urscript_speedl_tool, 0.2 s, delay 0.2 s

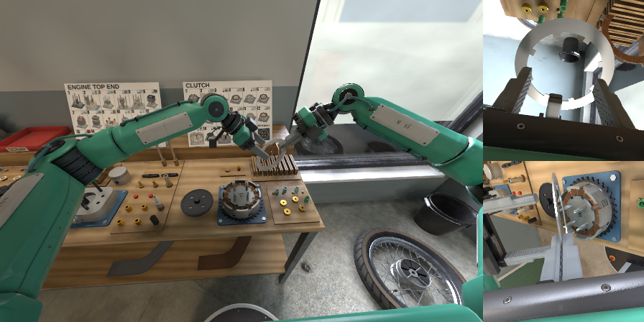R 141 310 439, -71 71 -3, 71 71 4, 1. L 72 323 439, 71 70 4, -5 -1 100, 72. Base. Camera 548, 0 65 76, 100 0 0

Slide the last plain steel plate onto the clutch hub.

speedl(in_tool([0.000, 0.000, 0.000, 0.00, 0.00, 0.00]), a=5) # right
rq_move(255) # right
speedl(in_tool([0.003, 0.002, 0.052, 0.02, 0.01, 0.06]), a=5) # left
rq_move(62) # left
set_base([0.000, 0.000, 0.00])
